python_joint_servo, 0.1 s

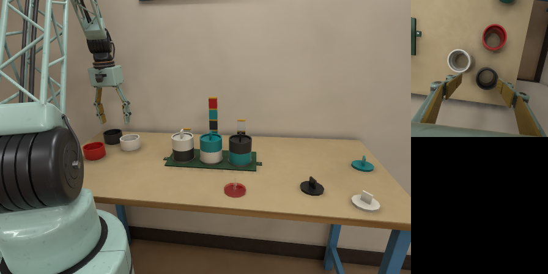R joints -7 35 104 -1 42 21, 775 82 901, -1 -2 -100, 23 97 -2, 110. Torso joints 33. Base. Camera -392 -301 1289, 92 -3 -39, -5 -100 -3
arm.servo_j([-0.116, 0.615, 1.814, -0.022, 0.725, 0.360])
arm.gripper.move(0.110)
torso.move(0.033)
base.move(0.000, 0.000, 0.000)

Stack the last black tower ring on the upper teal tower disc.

arm.servo_j([-0.138, 0.643, 1.798, -0.002, 0.699, 0.367])
